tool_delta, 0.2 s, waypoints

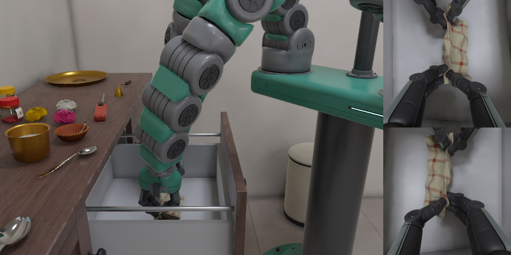R -80 473 827, -11 92 -37, -99 -15 -6, 0, tips 0 -10 146, 12 4 147, -12 3 147. L -83 471 712, -9 92 38, 98 14 -11, 0, tips 0 7 147, 12 -6 148, -12 -6 147. Camera 1102, -1 35 94, 100 1 0

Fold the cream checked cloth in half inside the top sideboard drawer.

R493518514500500500500t500509497i500494497m500492497 L492482514501500500500t500489495i500510496m500508497
